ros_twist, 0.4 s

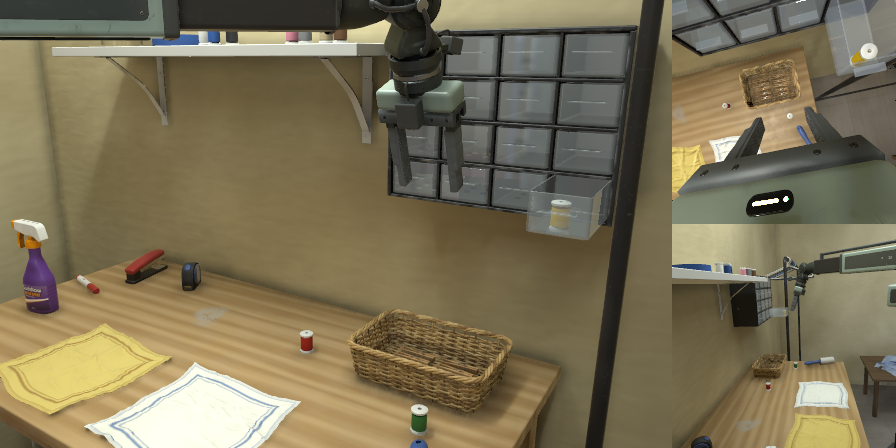R 178 -738 1186, 24 -24 -94, -70 -71 0, 70. Camera -641 -434 1363, 94 -19 -27, -20 -98 0

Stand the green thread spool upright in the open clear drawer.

twist: {linear: {x: 0.001, y: -0.001, z: -0.101}, angular: {x: 0.02, y: 0.02, z: 0.00}}
gripper: {position: 0.070}
